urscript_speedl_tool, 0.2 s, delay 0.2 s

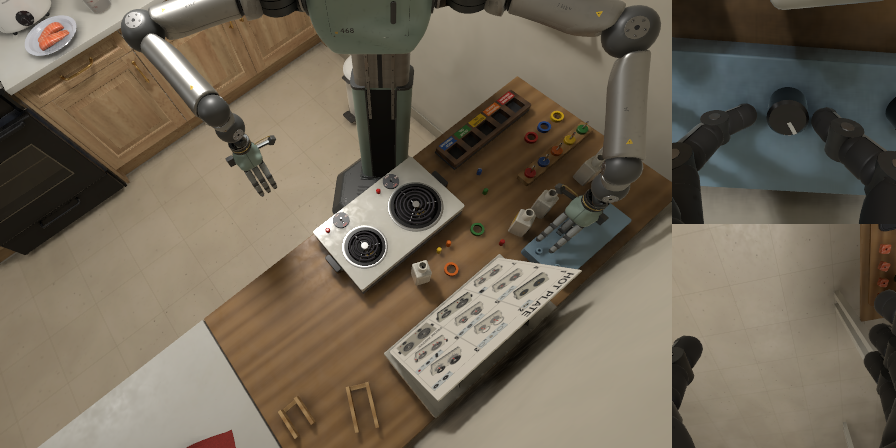R -384 1021 631, 0 100 0, 52 0 -86, 115, tips 0 -67 145, 23 66 147, 0 66 147, -23 66 147. L 541 1137 452, -1 100 -1, 80 2 60, 37, tips 0 28 145, 23 -103 129, 0 -26 147, -23 -103 129. Base. Camera 1204, -12 91 40, 99 13 0

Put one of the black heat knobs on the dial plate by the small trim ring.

speedl(in_tool([0.000, 0.000, 0.000, 0.00, 0.00, 0.00]), a=5) # right
rq_move(23) # right
set_thumb([0.000, 0.000, 0.000]) # right
set_index([0.000, 0.000, 0.000]) # right
set_middle([0.000, 0.000, 0.000]) # right
set_ring([0.000, 0.000, 0.000]) # right
speedl(in_tool([0.004, -0.004, 0.001, 0.00, 0.00, 0.00]), a=5) # left
rq_move(180) # left
set_thumb([0.000, 0.000, 0.000]) # left
set_index([0.000, 0.000, 0.000]) # left
set_middle([0.000, 0.000, 0.000]) # left
set_ring([0.000, 0.000, 0.000]) # left
set_base([0.000, 0.000, 0.00])
